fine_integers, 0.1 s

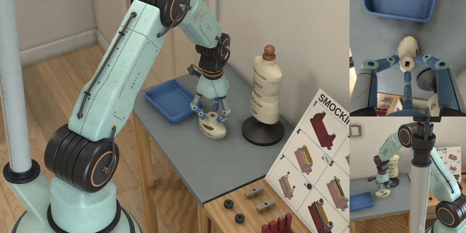R 482 158 63, 0 0 -100, 90 -44 0, 40, tips 0 -29 146, 24 14 146, -24 14 145. Base. Camera -376 -808 1206, 44 60 -67, 78 -62 -4
48202,15848,6307,26605,16634,4,4028,0,-2901,14601,2380,1361,14568,-2435,1383,14548,0,0,0

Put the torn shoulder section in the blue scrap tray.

48204,15848,5507,26595,16640,23,3934,0,-2900,14701,2580,1461,14668,-2535,1483,14648,0,1,0
